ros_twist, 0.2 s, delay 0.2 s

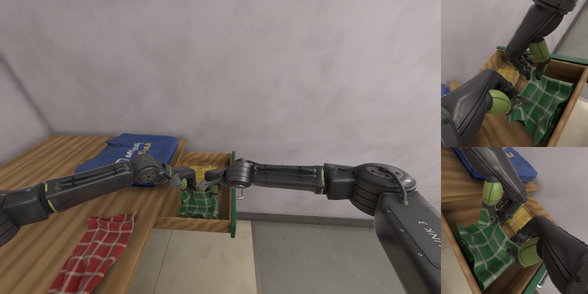R 522 42 779, -2 17 -99, 88 47 7, 0, tips 16 33 123, 22 49 125, 5 46 125, -12 47 121, -28 49 109. L 525 111 786, -4 -15 -99, -81 58 -6, 0, tips 17 -39 125, 22 -54 127, 4 -49 126, -12 -47 122, -28 -49 109. Base. Head 0 36. Camera 110 1 1296, 81 0 -59, 0 -100 0

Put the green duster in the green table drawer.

right_twist: {linear: {x: 0.042, y: -0.002, z: -0.054}, angular: {x: -0.03, y: 0.04, z: 0.00}}
right_gripper: {position: 0.000}
right_thumb: {thumb_x: 0.000, thumb_y: 0.000, thumb_z: 0.000}
right_index: {index_x: 0.000, index_y: 0.000, index_z: 0.000}
right_middle: {middle_x: 0.000, middle_y: 0.000, middle_z: 0.000}
right_ring: {ring_x: 0.000, ring_y: 0.000, ring_z: 0.000}
right_little: {little_x: 0.000, little_y: 0.000, little_z: 0.000}
left_twist: {linear: {x: 0.046, y: -0.003, z: -0.054}, angular: {x: 0.02, y: 0.02, z: 0.00}}
left_gripper: {position: 0.000}
left_thumb: {thumb_x: 0.000, thumb_y: 0.000, thumb_z: 0.000}
left_index: {index_x: 0.000, index_y: 0.000, index_z: 0.000}
left_middle: {middle_x: 0.000, middle_y: 0.000, middle_z: 0.000}
left_ring: {ring_x: 0.000, ring_y: 0.000, ring_z: 0.000}
left_little: {little_x: 0.000, little_y: 0.000, little_z: 0.000}
cmd_vel: {linear: {x: 0.000, y: 0.000}, angular: {z: 0.00}}
head: {pan: 0.00, tilt: 0.00}
